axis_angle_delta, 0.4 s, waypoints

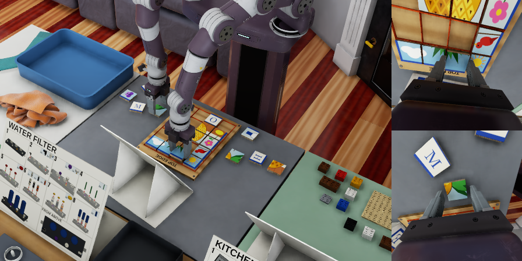R 309 -184 32, 0 0 -100, -100 3 0, 62. L 463 26 43, 0 1 -100, 0 100 1, 50. Base. Camera 1512 750 1389, -60 -38 -70, -56 83 3

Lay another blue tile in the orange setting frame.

right position: 0.0 0.0 -1.2; rotation: -0.12 -0.83 0.54 0.2
left position: 0.0 0.0 -0.8; rotation: -0.17 -0.95 0.26 0.1; gripper: 4.6
base: 0.0 0.0 0.0
